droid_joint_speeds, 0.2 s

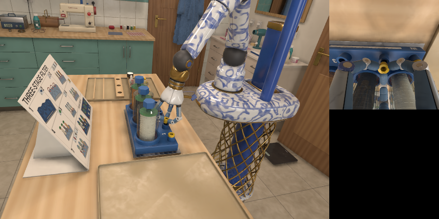R joints -48 29 -21 119 12 26 -42, 444 200 77, 17 0 -99, 48 87 8, 20, tips 0 -20 132, 16 9 133, -14 7 132. Torso joints 592. Base. Camera 694 920 552, -28 -83 -49, -96 27 9

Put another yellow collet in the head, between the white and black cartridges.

[0.19, 0.04, 0.15, -0.03, 0.11, 0.02, -0.15, 0.97, 0.000, 0.000, 0.000, 0.000, 0.000, 0.000, 0.000, 0.000, 0.000, 0.000, 0.000, 0.000, 0.00]
